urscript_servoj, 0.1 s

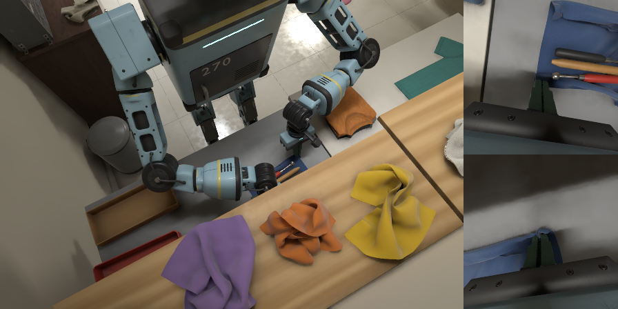R joints 57 19 -75 87 27 -77 68, 489 -71 21, 38 -1 -92, -1 -100 1, 4. L joints 50 35 -78 119 30 -89 77, 339 123 45, 25 0 -97, -1 -100 0, 1. Torso joints 499. Base. Camera 610 -234 1045, -35 13 -93, 47 88 -6
servoj([0.9970, 0.3277, -1.3105, 1.5156, 0.4717, -1.3450, 1.1799]) # right
rq_move(246) # right
servoj([0.8760, 0.6148, -1.3599, 2.0778, 0.5244, -1.5534, 1.3492]) # left
rq_move(253) # left
set_torso([0.499])
set_base([0.000, 0.000, 0.0000])

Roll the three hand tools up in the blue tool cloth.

servoj([0.9956, 0.3274, -1.3109, 1.5144, 0.4701, -1.3435, 1.1803]) # right
rq_move(245) # right
servoj([0.8609, 0.6220, -1.3672, 2.1014, 0.5069, -1.5627, 1.3641]) # left
rq_move(255) # left
